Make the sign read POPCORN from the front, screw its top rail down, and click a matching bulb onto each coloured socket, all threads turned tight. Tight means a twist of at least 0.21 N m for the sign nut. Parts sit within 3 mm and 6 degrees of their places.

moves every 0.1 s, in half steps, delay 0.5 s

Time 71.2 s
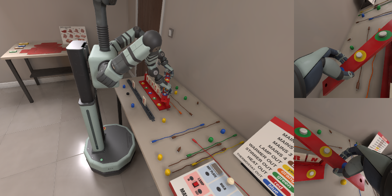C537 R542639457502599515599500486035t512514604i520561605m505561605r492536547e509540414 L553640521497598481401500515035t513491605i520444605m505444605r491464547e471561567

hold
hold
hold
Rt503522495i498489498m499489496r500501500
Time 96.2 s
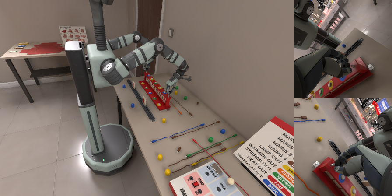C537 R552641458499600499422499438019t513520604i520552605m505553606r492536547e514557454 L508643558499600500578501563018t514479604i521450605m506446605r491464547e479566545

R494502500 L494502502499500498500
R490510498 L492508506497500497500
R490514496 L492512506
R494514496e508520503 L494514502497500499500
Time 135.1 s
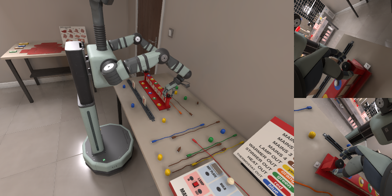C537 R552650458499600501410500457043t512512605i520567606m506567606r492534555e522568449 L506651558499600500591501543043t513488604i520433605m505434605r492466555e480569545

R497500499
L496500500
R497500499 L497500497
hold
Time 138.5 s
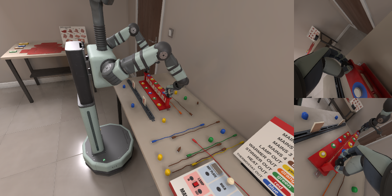C537 R552650458499600501471499596020t513522604i520554605m505555605r492536547e519549414 L508651559500600499529499404016t519477604i519450603m505447604r492464547e473546525

R501498497500594500500t503527490i497485495m499486494e484478554 L492500506501594502500t493477490i499506498m500513494
R501498497500590500500e490490550 L492500506503592501500t494475490i499507498m500514494
R500498496498588501500t502526490e499502548 L493500505502590499500t494474489m500515493
R500498496498590501500t502525490e495504576 L494500507500588500500
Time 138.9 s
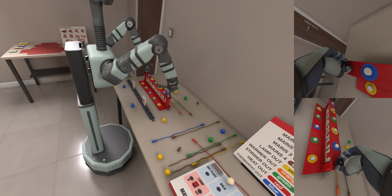C537 R551650458499600501547500588019t513523604i520555605m505555605r492536547e513541413 L509651558500600499452499412016t515476604i519450603m505445604r492464547e466539532

R500498496498592501500t501523491i498485495m500487495 L496500506500590500500
R498498496498598501500t500522492i498486495m500488495 L498500505500598500500
R498498496498602501500m500489495 L500500504500602500500
R498498496499606503500t499521492i498487495m499489495 L500498504501606497500t497475490i499504498m499514494
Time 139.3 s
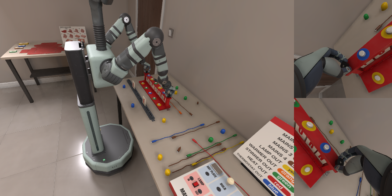C537 R551650458499600501592501539019t514523604i520555606m505555605r492536547e510538423 L509651557499600499407499463016t514476604i519450603m505445604r492464547e454538551

R496498495499608503500t499520493i498488496m499490496 L501498502501608497500
R496498495499608503500 L503498501501606497500
R494498496499608503500t500521493 L502498499499606498500
R494498496500606504500 L503498497499608498500
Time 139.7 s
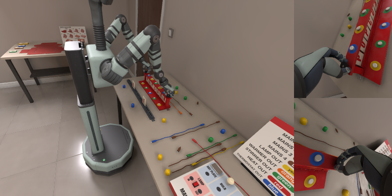C537 R552650458500600501596501471019t514523604i520555606m506555605r492536547e507541444 L508651557499600499405499531016t512477604i519451603m506445604r492464547e448544563

R492498497502600504500 L502498495501608497500
R490498498502564504500 L501498493501608497500
L501498491499602498500t498474489
L502496490499564498500
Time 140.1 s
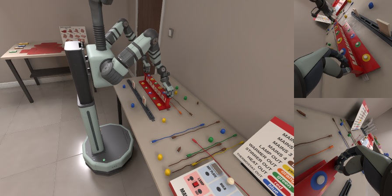C537 R552649458500600501547500412019t513522604i520554605m505555605r492536547e509550454 L506651557499600499454500589016t512477604i519451603m507445604r492464547e455552565

Rt504521493i498490497 L502496488499526498500
R490498498501502502500
Lt493473488i500506498
R490498498502506504500t504520494i498491497m500491496 L500498489500508500500
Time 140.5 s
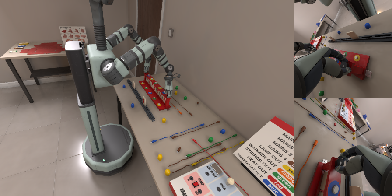C537 R552650458500600500492500400019t510522604i520553605m505555605r492536547e513557456 L506651559499600500531501595017t514477604i519451603m507446603r492464547e467561560

R491498499502534504500t505519494 L500498489502540499500
R493498499502568504500 L498498490501576497500
R493498499503582503500e514548518 L496498491499592498500t492474489i499504499
R492498501503580503500 L496498491498590501500
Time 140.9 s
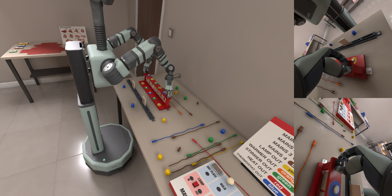C537 R552649458501600500491500400019t511522604i520553605m505555605r492536547e513557456 L506651559499600499548501588016t517477604i519450603m506447603r492464547e469562559

R490496502503552503500t509519494e508528508 L495496489500560500500t488475489
Re501512508 Lt496472488i498510497m498512496
Rt513519494m498489495 Lt495474490i498509497
Lt494475490m499510497
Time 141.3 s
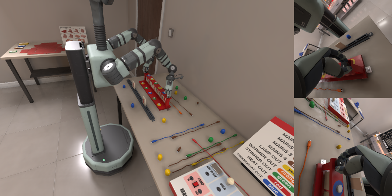C537 R552650458500600499460499408019t509522604i520553605m506555605r492536547e515563458 L506651559500600500576500566014t518476604i520451603m506447603r492464547e475565551

Lt495478492i499507498m500509497
Rt513521494i498492497m499488496 Lt494486495i500501499m501503498r500501502
L498496490t492502500i501490501m501492501r500502505
Rt513522492m499488495 Lt492514501i501483501m501485501r500501506
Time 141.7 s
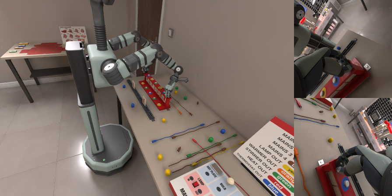C537 R553649457500600499434500424019t506523604i520552605m507556605r492536547e516566458 L506651559499600500593501537011t523474603i519452604m505449603r492464547e479566545

Lt491516501i501482501m501484501r500502506
Rt513520493m499489495 Lt490516501i500489501m501489501r500501504
L498498494500494500500t488512500r500501503
L497500497500456500500t494503500
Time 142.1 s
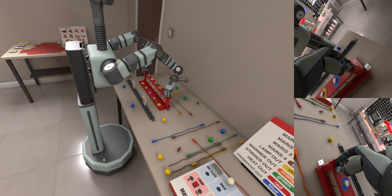C537 R552649457500600499435500424019t508522604i520552605m505556605r492536547e516566458 L506651559499600500593501537010t524473603i519451604m504450604r492464548e479566545

Rt513523492i497490496 L496500500499414498500t498498500
Rt513524492m500489496 L496498500499392498500
L495498498500390500500
L496498495500392500500
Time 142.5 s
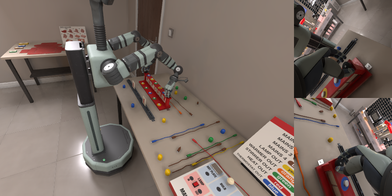C537 R552649457500600500435500424019t510522604i521552605m504555605r492536547e516566458 L506650558499600500593501537043t516489604i520433605m505434605r492466554e478566545

L498498494499398498500e445466540
Rt512522492 L501498497499436498500m498504499
R493498503 Lm497506499
Rt511521493i497490496m500492496 L509496501501496497500m496507499
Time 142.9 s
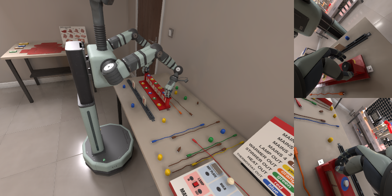C537 R552649458500600500435500424019t511522604i521552605m504555605r492536547e516566458 L506651558500600500553500585044t512489604i520433605m506433605r492466556e468561559

Lm495508499
Rt510520494i497491497m500492497 L509496501t500498500i500502500m494505499
L515496500502500495500t500495500i500505500m495507499
R494498502t510521493 L522494500501498493500t500492500i500509500m495510499
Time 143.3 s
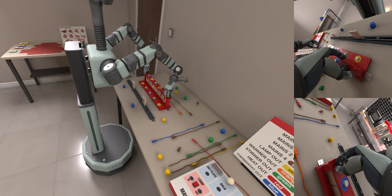C537 R552649457501600500435500424019t512521605i521552605m505554605r492536547e516566458 L505651557498600499497501600045t512489604i520433605m509428606r492466556e460556564

L522494500501498493500t500489500i500511500m495513499
Lt500489500i500506500
Rt510520494 L517494499t500502500i500506500
Li500504500m493515499
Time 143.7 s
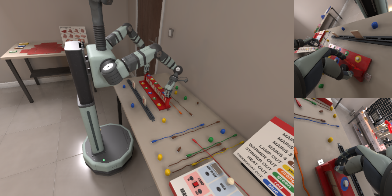C537 R552649457501600500435500424019t512521605i521552605m505554605r492536547e516566458 L505651557498600499497501600043t512487604i520435606m510428606r492466556e460556564

hold
L515496500501500493500m493516498
L514496503501512493500m493518498
L514496503502526495500t500490498i499505498m493511496r500500499
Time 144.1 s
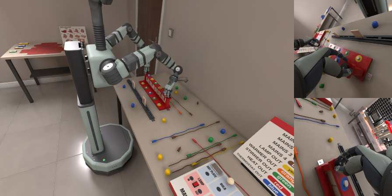C537 R552649457501600500435500424019t512521605i521552605m505554605r492536547e516566458 L505651557498600499497501600033t513482605i520444606m512428607r492466556e461556564

Rt510519494i497492497m500493497 L512498504502532495500t501478494i498510496m493517494r500500498
L510498502502534495500t501466489i498515494m493523491r500500497
Rt510520494 L509496501502536495500t501466487i498513495m494526491
Rt510521493i497491497 L508496499503536497500i498512495r500500498
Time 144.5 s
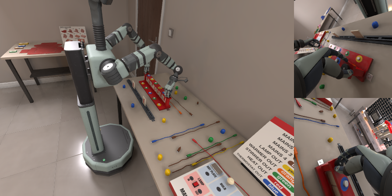C537 R552649457501600500435500424019t512521605i521552605m505554605r492536547e516566458 L506650557499600498501502600034t514485605i520448606m512430608r492466556e461557564

Rt510523492i497490496m500491496 L509496496503536497500t497473488i498513494r500500498
L510496498502538495500t496477489i498512494r500500498
L510494498500538496500t495478490r500500498
Ri497489496 L511494495500536496500t495481491i498508496r500500498
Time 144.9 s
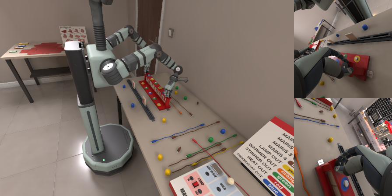C537 R552649457501600500435500424019t512521605i520552605m504554605r492536547e516566458 L506651558499600499526501597023t519477604i519453604m508431607r492466553e465560562

Rt510523492 L513494495502524495500
Rt510524492i498488496 Lt494485493i498515495m500510497r500499498
Rt509524491i498487495 L510494492501504497500t493488495i497513496m500509498
Lt493490496r500499498
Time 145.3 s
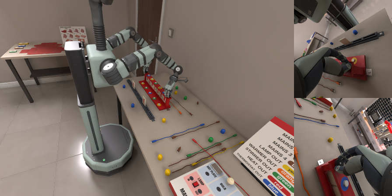C537 R552649458501600500435500424019t512522605i520553605m504554605r492536547e516566458 L505651558499600499550501587006t522465600i518456603m506438605r492466551e469563559

Rt505518494i498489496m500495498 Lt495493498i497510497m500507499
Rt502506499i499496499m500498499 Lt495501501i500502499m500501500r500500501
Rt500499500i500500501m500501500 Lt492517505i502485502m500489502r500501505
Ri500501500 Lt491527504i501475501m500481502r500502506
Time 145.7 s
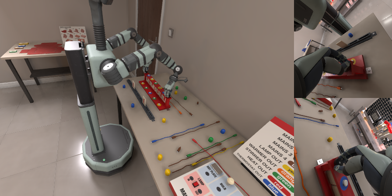C537 R551649458500600500435500424019t515522605i520554605m505552604r492536547e516566458 L505651559500600499557501582000t523462599i520457604m505448603r492466549e470563557

Rt500499500m500501500 Lt490531503i501477500m500482501r500501505
Ri500501499m500501500 Lt488535502i500482499r500500504
Rt500498500i500503500m500504500 Lt484537501i500492499
Rt500495499i500507500m500508500r500499502 Lt487520498
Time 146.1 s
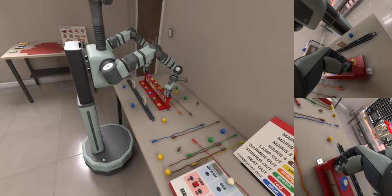C537 R551649458500600500434500424021t514521605i520555606m505552604r492536547e516566458 L506650559500600499557501582002t524465601i520454605m505446604r492466549e470563557

Rt499493499i500509500m500512500r500499504 Lt497500500
Rt499491500i500511500m501515501r500498505 Lt501492501
Rt499492500i500510500m501512501r500499505 Lt503491501
Rr500499504
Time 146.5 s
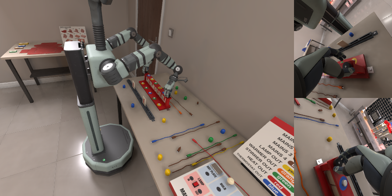C537 R552649458499600501434500425024t514519605i520557605m505554604r492536547e516566458 L507650558501600500558500582055t514496604i520429605m505428605r492466555e470563557

Rm500502500r500500503
hold
hold
hold
